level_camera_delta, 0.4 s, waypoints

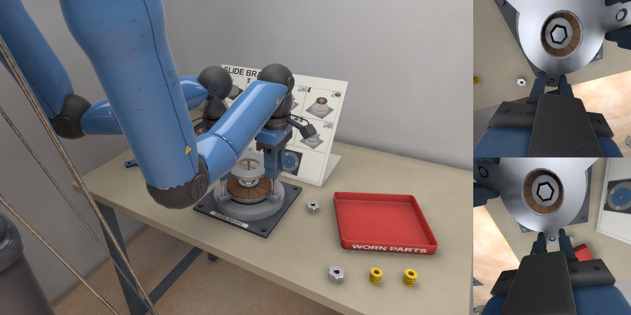R 72 464 699, 0 100 -1, 52 0 85, 28. L -57 465 703, 0 100 0, 48 0 -88, 28. Base. Camera 586, -2 52 85, 100 4 0

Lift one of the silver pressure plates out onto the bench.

R485472509501500500473 L484471510500500500473 B500500500
